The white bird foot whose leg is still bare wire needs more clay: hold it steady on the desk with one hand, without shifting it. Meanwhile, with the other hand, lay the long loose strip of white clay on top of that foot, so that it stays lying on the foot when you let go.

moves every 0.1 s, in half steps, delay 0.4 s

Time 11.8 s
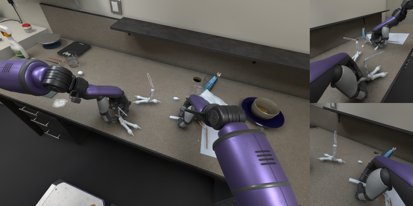C549 R545668365467594510529500596000t529563696i531598699m511576624r483570611l463569600e565601201 L464668364526593473429500429003t529442696i531400698m511425625r483430611l462431601e297607370

hold
R496488496t501504498i501496498m500500498r500501498l501500499
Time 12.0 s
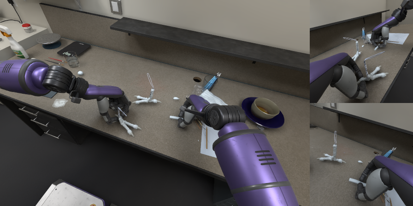C549 R545668365467594510529500596000t529563696i531598699m512577621r483571608l463570598e565601201 L464668364526593473429500429003t529441695i531400698m511425621r483429609l463430598e298607370

R487476495502496502500i501495498m500500497r500501497l501501498
R463470492506488501500t501505498m500500496r500501497l501501497
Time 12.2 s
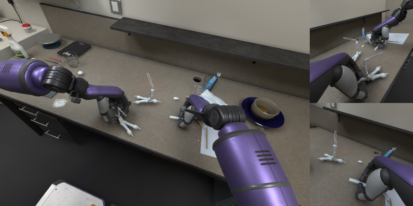C549 R545668365467594510529500596000t529563696i531597699m512577620r482571607l462570597e565601201 L464668364526593473429500429003t529441695i531400698m512424620r483429608l463430597e298607370

R440476486506480503500r500501497
R424486484509476505500m500500498
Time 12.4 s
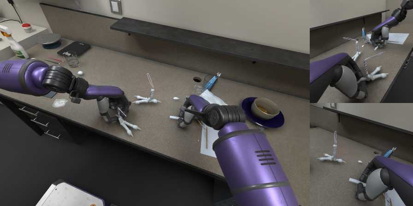C549 R545668365467594510529500596000t529563696i531597699m512577620r482572606l462570596e565601201 L464668364526593473429500429003t529441695i531400698m512424619r482428607l463429597e298607370

R418490484509472507500l500500499
R414486483509470509500
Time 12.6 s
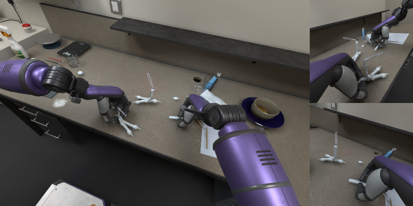C549 R544666365467594510528500596000t529564696i531597699m512577618r483572605l462570595e565600200 L464668364526593473429500429003t529441695i531400698m512424619r482428607l463429597e298607370

R410476481511468511500r499501499
R407468477513466511500
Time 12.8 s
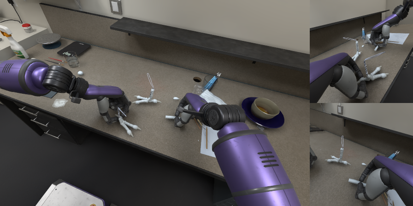C549 R538663363465593510521498598000t530565695i532596698m512577616r483573603l462571594e565600199 L464668364526593473429500429003t529441695i531400698m512424619r482428607l463429597e298607370

R405464472513466511500
R402468468513466513500
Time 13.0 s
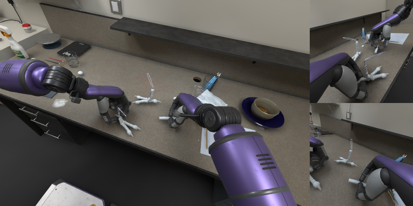C549 R526662361462592509508494600000t530565696i532596698m512577615r483573603l462571593e564601198 L464668364526593473429500429003t529441695i531400698m512424619r482428607l463429597e298607370

R400474468513466513500m500501499
R404488470513468513500
